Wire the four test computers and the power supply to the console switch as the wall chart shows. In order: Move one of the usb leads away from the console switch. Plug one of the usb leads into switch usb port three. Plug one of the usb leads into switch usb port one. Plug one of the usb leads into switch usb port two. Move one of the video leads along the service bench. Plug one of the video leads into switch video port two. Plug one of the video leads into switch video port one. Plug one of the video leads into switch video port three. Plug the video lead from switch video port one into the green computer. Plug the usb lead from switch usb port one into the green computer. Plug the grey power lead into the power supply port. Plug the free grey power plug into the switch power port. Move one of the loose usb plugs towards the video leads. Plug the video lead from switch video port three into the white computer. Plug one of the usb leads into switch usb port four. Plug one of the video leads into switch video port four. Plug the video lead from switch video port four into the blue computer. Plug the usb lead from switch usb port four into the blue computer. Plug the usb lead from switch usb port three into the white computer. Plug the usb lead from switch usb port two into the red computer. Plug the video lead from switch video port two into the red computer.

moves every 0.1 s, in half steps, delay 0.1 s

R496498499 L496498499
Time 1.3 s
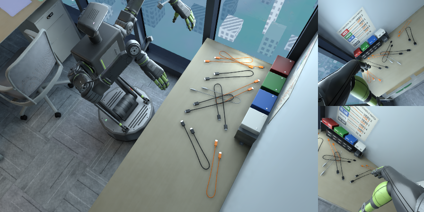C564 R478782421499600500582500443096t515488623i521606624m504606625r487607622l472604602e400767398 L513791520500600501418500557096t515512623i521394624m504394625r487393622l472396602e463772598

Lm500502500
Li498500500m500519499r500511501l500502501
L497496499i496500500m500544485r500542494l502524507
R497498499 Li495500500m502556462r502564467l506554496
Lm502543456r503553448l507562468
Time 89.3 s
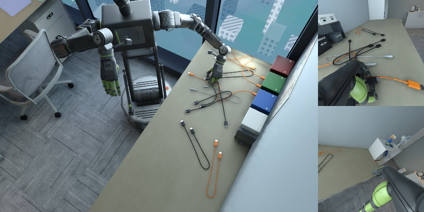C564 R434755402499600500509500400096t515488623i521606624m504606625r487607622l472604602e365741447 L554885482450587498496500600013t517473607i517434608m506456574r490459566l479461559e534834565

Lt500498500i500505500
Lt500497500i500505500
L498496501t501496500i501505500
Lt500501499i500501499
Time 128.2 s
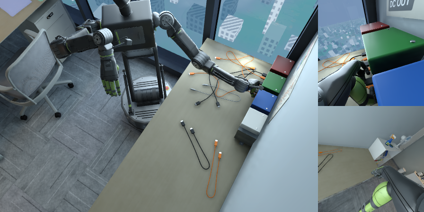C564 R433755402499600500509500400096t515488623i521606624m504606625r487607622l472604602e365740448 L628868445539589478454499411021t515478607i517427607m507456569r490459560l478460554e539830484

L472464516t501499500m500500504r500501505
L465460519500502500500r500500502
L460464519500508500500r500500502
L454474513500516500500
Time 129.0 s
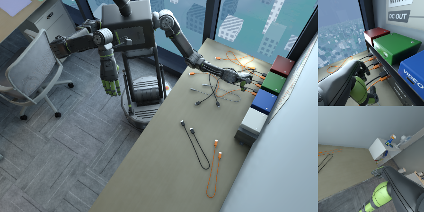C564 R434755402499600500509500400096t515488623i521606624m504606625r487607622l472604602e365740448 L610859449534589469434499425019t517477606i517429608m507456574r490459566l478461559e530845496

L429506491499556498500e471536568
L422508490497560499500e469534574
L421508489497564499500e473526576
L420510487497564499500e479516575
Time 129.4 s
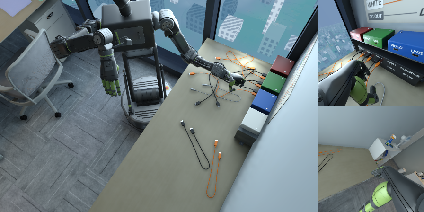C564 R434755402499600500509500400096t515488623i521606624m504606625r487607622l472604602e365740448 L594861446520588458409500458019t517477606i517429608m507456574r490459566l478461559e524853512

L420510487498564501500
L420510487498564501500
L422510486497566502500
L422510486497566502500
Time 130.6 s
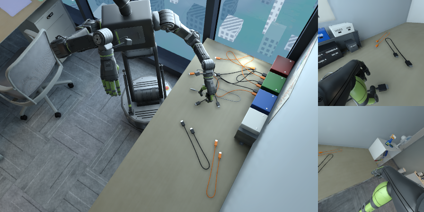C564 R434755402499600500510500400096t515488623i521606624m504606625r487607622l472604602e366740448 L541873437459587473446501584019t517477606i517429608m507456574r490459566l478461559e530848544

L484532496498514501500
L496518500500504500500
L498508501500502500500
hold
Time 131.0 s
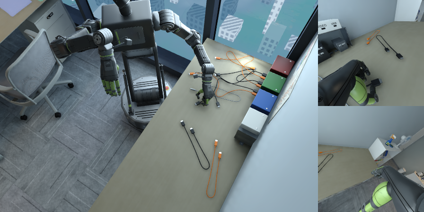C564 R434755402499600500509500400096t515488623i521606624m504606625r487607622l472604602e365741448 L537879436456587477455501589019t517477606i517429608m507456574r490459566l478461559e531847544

L498498501
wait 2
L490504499503500501500
L482510497
L485512498
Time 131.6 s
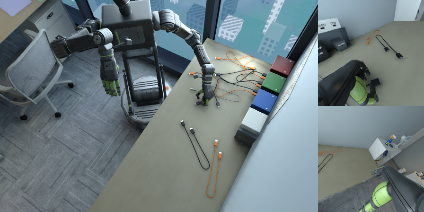C564 R434755402499600500509500400096t515488623i521606624m504606625r487607622l472604602e365740448 L537879436455587478456500590019t517477606i517429608m507456574r490459566l478461559e531848543

L493512500500502500500
L497514502
L499516503
L499514503
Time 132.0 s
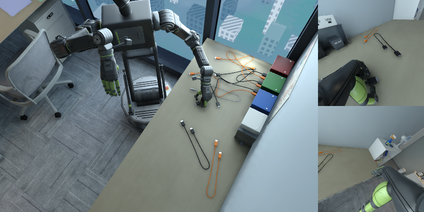C564 R434755402499600500509500400096t515488623i521606624m504606625r487607622l472604602e365740448 L535883436455587479457500590019t517477606i517429608m507456574r490459566l478461559e530848543

L498508501
hold
hold
hold
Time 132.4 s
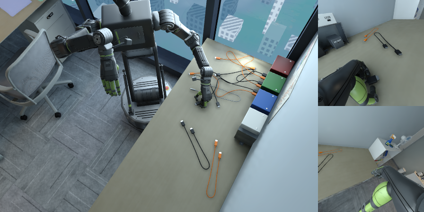C564 R433755402499600500509500400096t515488623i521606624m504606625r487607622l472604602e366740448 L535885436455587478457500590019t517477606i517429607m507456574r490459566l478461559e530849543

L497498502t500496500i500504501
L497494502500498500500
Lt500496500i500504500
Lt501497500i501505500
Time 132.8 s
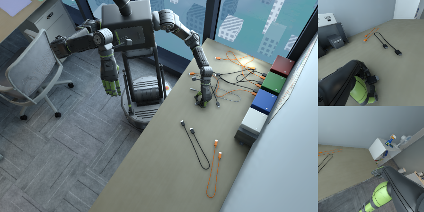C564 R434755402499600500510500400096t515488623i521606624m504606625r487607622l472604602e366741447 L535884436455587478456500590014t517474606i517433608m507456574r490459566l478461559e529849543

Li501505500
Lt500498500i500505500
Lt500498500i500505500
Lt500497500i501505500
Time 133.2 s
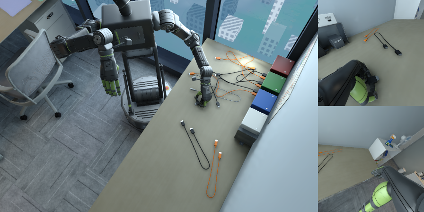C564 R434755402499600500509500400096t515488623i521606624m504606625r487607622l472604602e365740448 L535884436455587478456500590009t517471607i518438608m507456574r490459566l478461559e529849543

Lt500500499i500501499
Lt500498499i501503498m500500499r500500499l501499499
Lt500495497i501505496m500500497r500500497l501499497
Li501505497
Lt500494498i501507497m500500497r500500497
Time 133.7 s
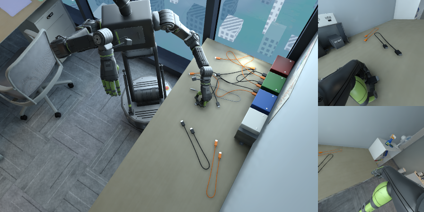C564 R434755402499600500509500400096t515488623i521606624m504606625r487607622l472604602e365740448 L535884436455587478456500590008t518470606i518439608m507456573r490459565l479461558e529849543

L498494501t500493497i501510496m500500497r500500497l500500498
L498480501t501487494i503515492m500500497l500500498
L504462502500496500500t502483491i504519489m500500497r500500497l500500498
L522446513500482500500m500500497r500500497l500499498
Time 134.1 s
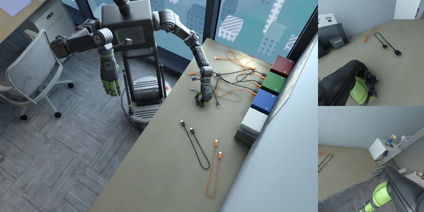C564 R434755402499600500509500400096t515488623i521606624m504606625r487607622l472604602e365740448 L535883436455587478456500590007t518469606i518439608m507456569r490459561l479460555e530849543

L542438524500464500500t502482491i502520488m500500497l501499498
L560442534502450499500m500500497r500499497l500499498
L572452539501442497500t502481490m500500497l500499498
L575460539501440497500
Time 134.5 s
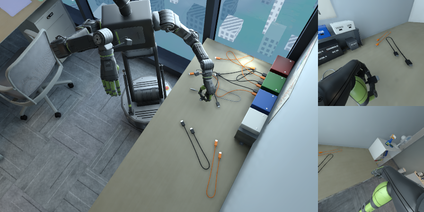C564 R434755402499600500509500400096t515488623i521606624m504606625r487607622l472604602e365740448 L544871440462587468436499577007t518469607i518439609m507456565r490459558l479459553e528849546

L576462538500438500500m500499498r499499499l500499499
L574464538500438500500
L574464538501438497500
L575462539501438497500
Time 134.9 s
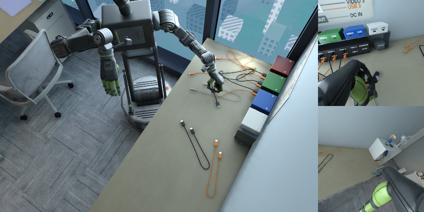C564 R434755402499600500509500400096t515488623i521606624m504606625r487607622l472604602e366741448 L561863447479587454409499541007t518469607i518439609m507455562r490458556l478458551e521852545

L576462538501438497500
L575464537502438499500
L575464537502436499500
L575462537502438499500
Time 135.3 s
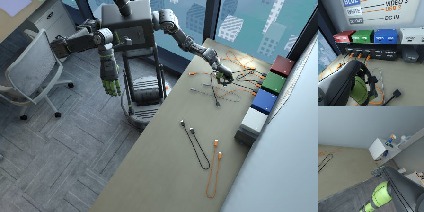C564 R434755402499600500509500400096t515488623i521606624m504606625r487607622l472604602e366741447 L579856455502587450400500495007t518469607i518439609m507455562r490458556l478458551e520855536

L575462537502438499500
L574464535501438497500
L576466534501438497500e546474440
L581468531502440499500e553464441
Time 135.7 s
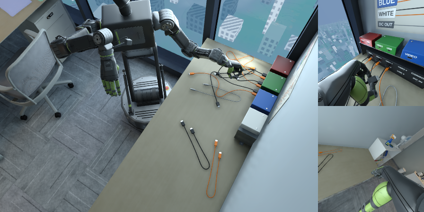C564 R434755402499600500509500400096t515488623i521606624m504606625r487607622l472604602e365741448 L596849463524586456413500451007t519469607i518439609m507455562r490458556l478458551e526853523

L580472525502446499500e552460439
L572480515502456499500e543462447
L559492505502468499500e534466459
L538498498501482497500
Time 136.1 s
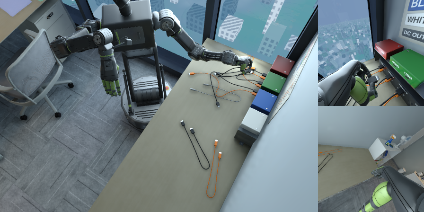C564 R434755402499600500509500400096t515488623i521606624m504606625r487607622l472604602e365741448 L614844469539587469439500421007t519469607i518439609m507455562r490458556l478458551e537846511

L521500497501492497500
L508500498
L502498499
hold
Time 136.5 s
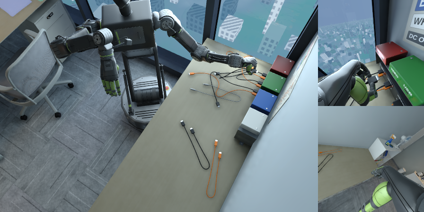C564 R434755402499600500509500400096t515488623i521606624m504606625r487607622l472604602e365740448 L621844468542587473446500416007t519469607i518439609m507455562r490458556l478458551e540842507

hold
hold
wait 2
L513502495499502503500
L527506486499506505500t500481490i504520487r500499499
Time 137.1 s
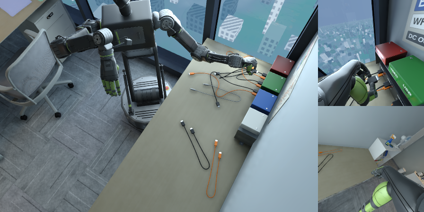C564 R434755402499600500509500400096t515488623i521606624m504606625r487607622l472604602e365740448 L621845468542587473446500416007t519469607i518439609m507455562r490458556l478458551e540842507

L533508481498506504500
L530506480499506503500
L526502485
L520498490
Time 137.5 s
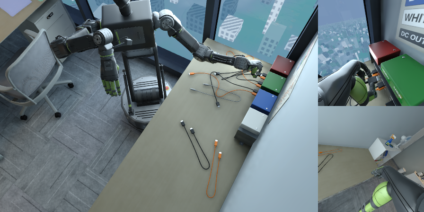C564 R434755402499600500509500400096t515488623i521606624m504606625r487607622l472604602e365740448 L629847463538588471442499418007t517469607i519439609m507455562r490457556l478458551e543838504

L512496493
L507494496
L503496498
L500498500
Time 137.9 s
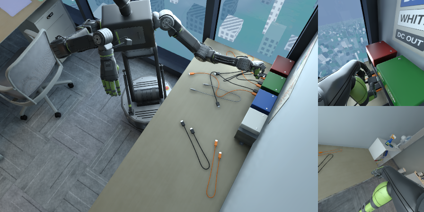C564 R434755402499600500509500400096t515488623i521606624m504606625r487607622l472604602e365740448 L632847461538588471442498418007t517469607i519439609m507455562r490457556l478458551e544835501

hold
L498496501
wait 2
L498496504500494500500
L500496504500488500500
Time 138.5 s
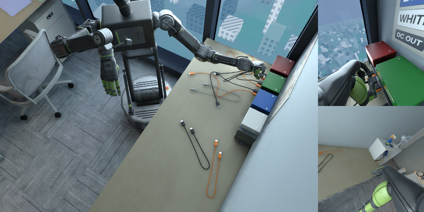C564 R434755402499600500509500400096t515488623i521606624m504606625r487607622l472604602e365740448 L632847461538588471443498418007t517469607i519439609m507455562r490457556l478458551e545835501

L501496502500490500500
L500498500
L502498499
L503496498
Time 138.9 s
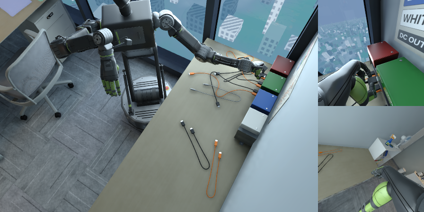C564 R434755402499600500509500400096t515488623i521606624m504606625r487607622l472604602e365740448 L633847461540588474447498415007t517469607i519439609m507455562r490457556l478458551e545834499

L503496498
L502496499
L502496499t503482490i503520486
hold
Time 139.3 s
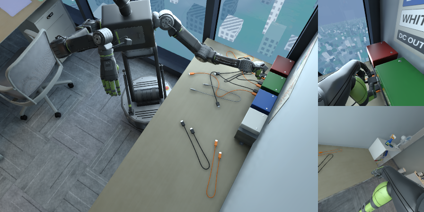C564 R433755402499600500510500400096t515488623i521606624m504606625r487607622l472604602e365740448 L633847461540588474447498415007t516469607i519439609m507455562r490457556l478458551e546833498

hold
hold
L499498498499492498500t505477487i505523482
L500498496499484498500t505476486i505524481
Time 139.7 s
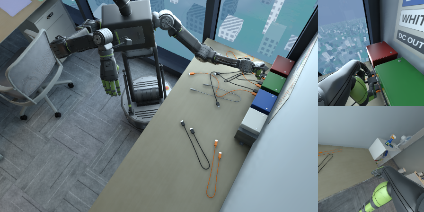C564 R433755402499600500509500400096t515488623i521606624m504606625r487607622l472604602e365740448 L633847461540588474448498415007t516469607i519439609m507455562r490457556l478458551e546833498

L501496495497484499500
L506496494
L510496494500494500500
L513496495500494500500
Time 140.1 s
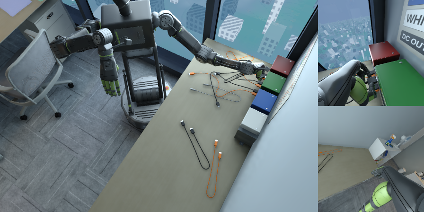C564 R433755402499600500510500400096t515488623i521606624m504606625r487607622l472604602e365740448 L634847459542588477456498410007t517469607i518439609m507455562r490457556l478458551e546831495

L514496492499496498500
L515496491
L514498492
L514496492
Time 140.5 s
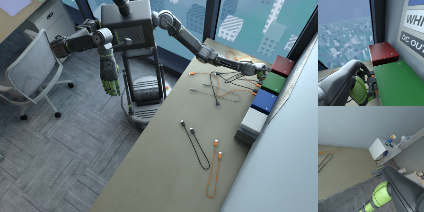C564 R433755402499600500510500400096t515488623i521606624m504606625r487607622l472604602e366740447 L635847459543588478459498409007t515469607i518439609m507455562r490457556l478458551e547828492

L514496492t506476486i506525483
hold
hold
hold
L505498497t506482490i504520487
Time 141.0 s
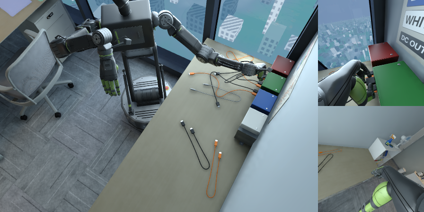C564 R433755402500600500510500400096t515488623i521606624m504606625r487607622l472604602e366741447 L636846459543588478459498409006t512468606i518438610m507455562r490457556l478458551e547827492

L502498499t502494497i501508496
L500498500500500500500t500501500i500499500
Lt499504500i499497500
Lt500506500i500495500
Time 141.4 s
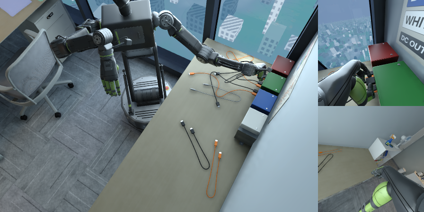C564 R434755402499600500509500400096t515488623i521606624m504606625r487607622l472604602e366741447 L636847458544587478459498409007t512468606i518438610m507455562r490457556l478458551e547828492

L497496502t502510500i499491498m500501505r500501504l501502503
L490486506t504505500i500493498m500502507r500501503l500501503
L483474510t504502500i500497498m500501508r500502507l501502506
L474460518m499500506r500501504l500501503
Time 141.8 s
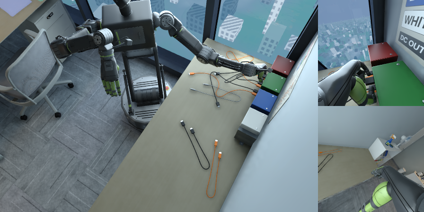C564 R434755402499600500509500400096t515488623i521606624m504606625r487607622l472604602e365740448 L636846458543587478459498409019t514477606i517430608m507456566r490458558l478459553e547828492

L463452527t502499500m499500505
L455464541502498499500i500501500r500500502l500500502
L450484557m500500502r500500502e487538545
L448512573502496499500r500500502e477550560
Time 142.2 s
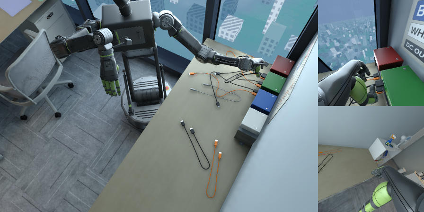C564 R434755402499600500509500400096t515488623i521606624m504606625r487607622l472604602e365740448 L629838464544587479459498409018t517476606i517430607m506457573r490459563l478460557e545832496

L449530586500494500500r500500502l500500502e458562555
L454550595500494500500e443566548
L466560595502492499500r500500502e443556553
L494572587502490499500
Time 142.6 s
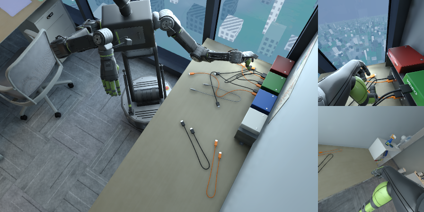C564 R434755402499600500509500400096t515488623i521606624m504606625r487607622l472604602e365741448 L618844481545587480462498408017t517476606i517430607m506456574r490459565l478460559e537845508

L527580572502490499500
L550582552502492499500
L559576532502492499500
L553574519499494498500
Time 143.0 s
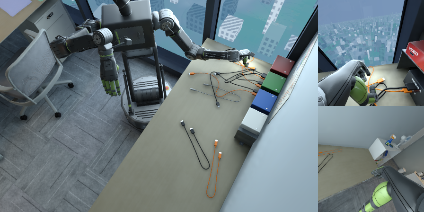C564 R434755402499600500509500400096t515488623i521606624m504606625r487607622l472604602e365741448 L623861496547587484468499405017t517476606i517430607m506456574r490459566l478460560e531850517

L538570513499496498500
L518554508e509494504
L507532503
L500516504
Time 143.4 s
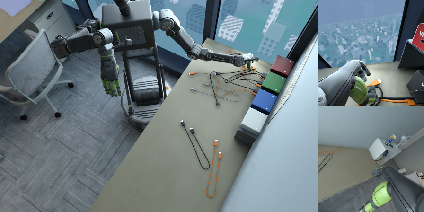C564 R434755402499600500509500400096t515488623i521606624m504606625r487607622l472604602e365741448 L632876499547587485471499404017t517476606i517430607m506456574r490459566l478460560e533849516

L498508501
hold
hold
hold
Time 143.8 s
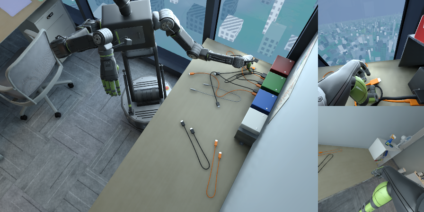C564 R434755402499600500509500400096t515488623i521606624m504606625r487607622l472604602e365741448 L632879499548587485471500404017t517476606i517430607m506456574r490459566l478460560e533849517

hold
L501502502502494499500
L504510502502490499500
L503514501502492499500t500500501
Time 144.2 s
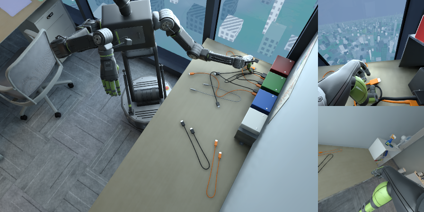C564 R434755402499600500509500400096t515488623i521606624m504606625r487607622l472604602e365741448 L633880499548587487473500404017t517476606i517430607m506456574r490459566l478460560e534848516

L501512502
L498514501
L498514501
L497512502
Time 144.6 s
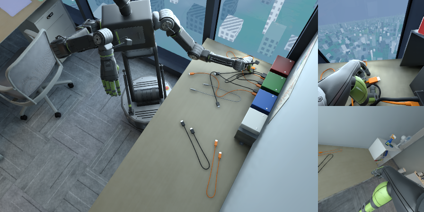C564 R434755402499600500509500400096t515488623i521606624m504606625r487607622l472604602e365741448 L633883499549587489476501403017t517476607i517430607m506456574r490459566l478460560e535847514

L498506504
L497504502t499499499
Lt498499499
hold
hold
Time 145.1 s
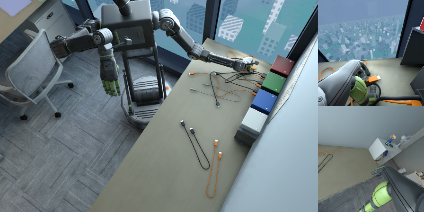C564 R433755402499600500509500400096t515488623i521606624m504606625r487607622l472604602e365740448 L633885499549586488476500403017t518476606i517430607m506456574r490459566l478460560e534848514

L499498503500502500500t499494500i500505501
L500494504498504501500t499495500
Lt500495500i500505500
Li501506500
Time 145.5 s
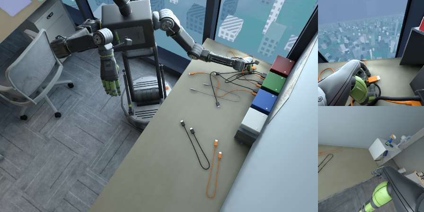C564 R434755402499600500509500400096t515488623i521606624m504606625r487607622l472604602e365740448 L634884499548587486474499403012t517472607i517434608m506456574r490459566l478460560e534848515

Li501506500
Lt500498500i501505500
Lt500497500i501506500
Lt500496500i501506500
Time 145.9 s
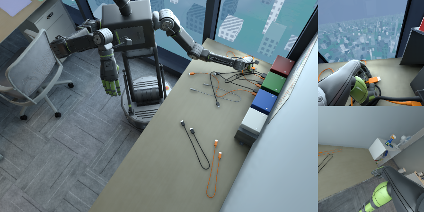C564 R434755402499600500509500400096t515488623i521606624m504606625r487607622l472604602e365741448 L634884499548587487474500403007t518470607i518440608m506457574r490459566l478460560e534848515

Li500500499
Lt500498499i500503498r500500499
Lt500495497i500506496m500500498r500500498l501500498
Lt500493496i501509496m500500497r500500497
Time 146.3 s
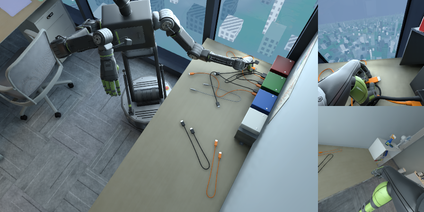C564 R434755402499600500509500400096t515488623i521606624m504606625r487607622l472604602e365741448 L634884499548587487474500403005t518469607i518441608m506456574r490459566l478460560e534848515

Lm500500497r500500497l501499497
L497494502t500492496i502510495m500500497r500500497
L497480502t501486493i503515491m500500497r500500497l500500498
L496462500t502482490i504519488m500500497r500500497l500500498
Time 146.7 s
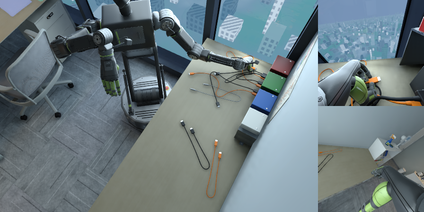C564 R434755402499600500509500400096t515488623i521606624m504606625r487607622l472604602e365741448 L633884499548587487474500403004t518468607i518441609m506456570r490459562l479460556e534848515

L484440493500502500500t502481489i504520487m500500497r500500497l500500498
L469428486500506500500m500500497l500499498
L451426480502508499500m500500497r500499497l500499498
L438428474502510499500i504520486m500500497l500499498
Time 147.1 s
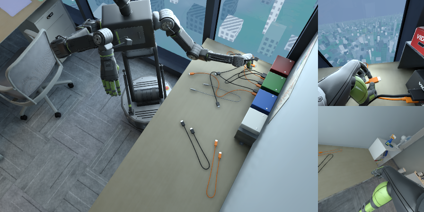C564 R434755402499600500509500400096t515488623i521606624m504606625r487607622l472604602e365741448 L629871497548587485471500404004t518468607i518442609m506456566r490459559l478459554e533849515

L428428466500512500500e479514503
L425424456500516500500m500499498r500499498l500499498
L434426439501518502500
L445430419501518502500e488496437
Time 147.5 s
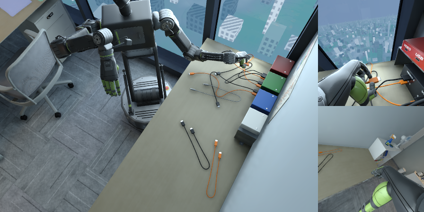C564 R433755402499600500509500400096t515488623i521606624m504606625r487607622l472604602e365741448 L614856489547586481462500408004t518468607i519442609m506456563r490458557l478458552e528852516

L467440401500520500500e479486394
L489452388498520501500e480474384
L511470393500516500500e501464411
L525488413500512500500
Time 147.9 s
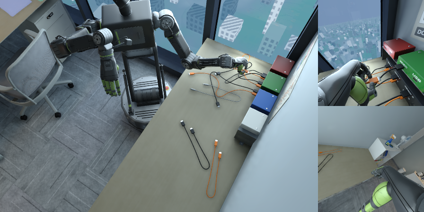C564 R433755402499600500509500400096t515488623i521606624m504606625r487607622l472604602e365741448 L608844467543587475449500414004t518468607i519442609m506455563r490458556l478458551e524849497

L525498448
L517502478
L509502495
L502500499
